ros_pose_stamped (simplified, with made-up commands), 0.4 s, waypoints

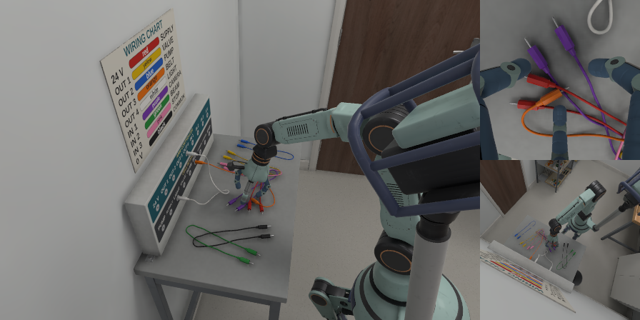R 464 -21 40, 23 18 -96, 17 -98 -14, 69, tips 0 -43 144, 37 21 144, -37 21 144. Base. Camera 131 664 829, 35 -68 -64, -89 -45 -2
pose: {position: {x: 0.4641, y: -0.0206, z: 0.0396}, orientation: {x: -0.986, y: -0.075, z: -0.123, w: 0.083}}
gripper: {position: 0.0686}
thumb: {thumb_x: 0.0000, thumb_y: -0.0428, thumb_z: 0.1444}
index: {index_x: 0.0365, index_y: 0.0209, index_z: 0.1440}
middle: {middle_x: -0.0366, middle_y: 0.0208, middle_z: 0.1439}
base: {forward: 0.0000, left: 0.0000, turn_left: 0.000}

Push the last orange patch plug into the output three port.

pose: {position: {x: 0.4635, y: -0.0203, z: 0.0238}, orientation: {x: -0.986, y: -0.074, z: -0.126, w: 0.082}}
gripper: {position: 0.0677}
thumb: {thumb_x: 0.0000, thumb_y: -0.0422, thumb_z: 0.1438}
index: {index_x: 0.0363, index_y: 0.0206, index_z: 0.1439}
middle: {middle_x: -0.0362, middle_y: 0.0205, middle_z: 0.1437}
base: {forward: -0.0003, left: -0.0004, turn_left: 0.000}
